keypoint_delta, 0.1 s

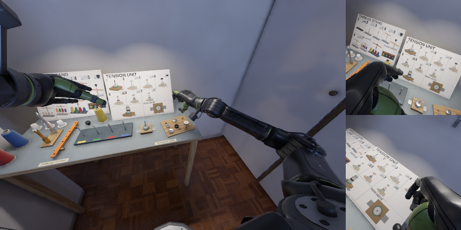R 19 351 526, -47 73 50, -50 -68 54, 33, tips 16 13 114, 16 78 110, 6 44 74, -10 40 66, -21 39 60. L -236 172 302, 52 66 54, 74 -4 -67, 96, tips 15 12 123, 21 -106 124, 4 -106 125, -13 -107 122, -28 -104 102. Camera 522, 0 63 77, 100 0 0

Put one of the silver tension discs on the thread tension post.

R492512502521513478520534476t501506492i500498498m500500501r500500500l500500500 L500500500
